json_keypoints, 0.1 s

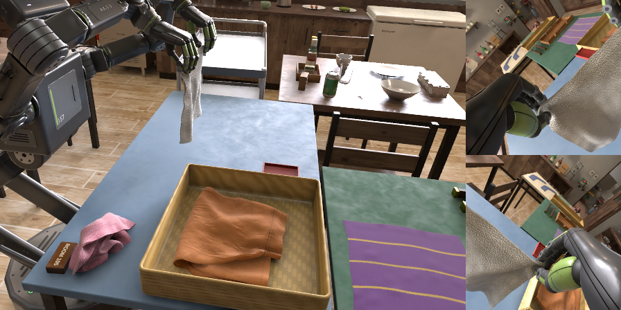R 484 -2 323, 21 1 -98, 97 8 21, 0, tips 17 43 122, 21 57 125, 4 58 125, -12 53 122, -28 55 109. L 491 215 319, 19 -7 -98, -92 35 -20, 0, tips 15 -43 122, 21 -58 125, 4 -57 124, -12 -54 122, -28 -57 109. Base. Camera 733 -1009 667, -8 85 -52, 99 13 5
{"right": {"points": [458.6, -4.0, 440.2, 473.9, -3.3, 320.7, 493.4, -1.6, 324.9], "thumb": [17.1, 42.7, 121.9], "index": [21.1, 57.3, 125.1], "middle": [4.3, 57.9, 124.7], "ring": [-12.2, 53.2, 121.8], "little": [-27.9, 54.5, 109.3]}, "left": {"points": [469.0, 223.2, 436.8, 482.1, 218.3, 317.2, 500.5, 211.4, 321.2], "thumb": [14.9, -43.4, 121.8], "index": [21.1, -57.8, 124.5], "middle": [3.7, -57.0, 124.1], "ring": [-12.3, -54.5, 121.5], "little": [-27.8, -56.5, 109.2]}, "base": [0.0, 0.0, 0.000]}

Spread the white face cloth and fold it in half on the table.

{"right": {"points": [488.6, -5.2, 436.4, 507.6, -3.4, 317.5, 526.9, -1.5, 322.3], "thumb": [17.0, 52.3, 118.0], "index": [20.6, 49.1, 122.0], "middle": [4.7, 54.7, 123.7], "ring": [-12.2, 53.1, 121.8]}, "left": {"points": [496.4, 225.0, 433.2, 513.2, 220.1, 314.1, 531.6, 213.5, 318.6], "thumb": [16.7, -51.5, 118.5], "index": [20.3, -52.3, 122.3], "middle": [4.1, -55.1, 123.1], "ring": [-12.3, -54.4, 121.5]}}
